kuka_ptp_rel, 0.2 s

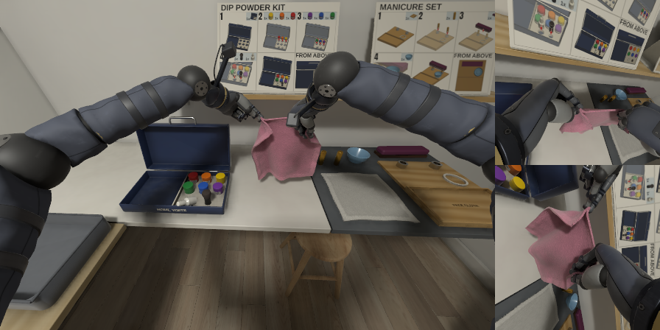R joints 108 43 -83 101 66 -87 17, 600 -220 264, 21 -47 -86, 89 46 -4, 0, tips 13 38 125, 23 49 125, 7 52 127, -10 43 56, -22 42 51. L joints 102 20 -83 74 91 -47 78, 657 -81 298, -7 -79 -60, -100 1 10, 0, tips 8 -50 121, 17 -54 126, 6 -46 62, -10 -43 56, -22 -41 51. Torso joints 571. Base. Head -4 36. Camera 137 -6 498, 80 -6 -59, -7 -100 0

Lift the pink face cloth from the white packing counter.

R: PTP_REL {A1 0.28, A2 1.08, A3 4.04, A4 -3.76, A5 5.19, A6 1.15, A7 0.63}
L: PTP_REL {A1 -1.05, A2 1.11, A3 0.24, A4 1.91, A5 0.40, A6 -0.07, A7 -3.95}
